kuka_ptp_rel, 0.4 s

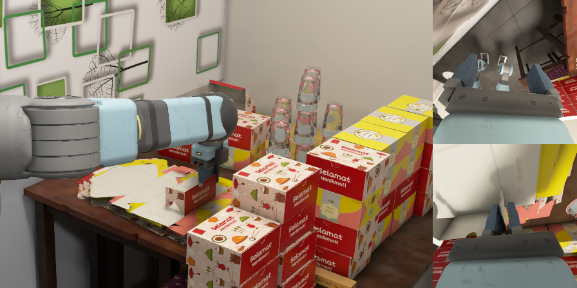R joints 74 44 -97 37 97 -69 -52, 724 -633 77, 1 -2 -100, 71 -70 2, 15. L joints 57 -10 -42 68 33 -115 49, 655 -70 245, 0 0 -100, 0 -100 0, 94. Torso joints 280. Camera -931 -322 873, 91 -18 -38, -17 -98 5

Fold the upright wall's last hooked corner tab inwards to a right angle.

R: PTP_REL {A1 5.53, A2 3.11, A3 -1.85, A4 5.03, A5 0.88, A6 -4.25, A7 1.63}
R: GRIP(80.4)
L: PTP_REL {A1 -0.04, A2 -0.02, A3 -0.05, A4 0.01, A5 -0.04, A6 0.03, A7 0.02}
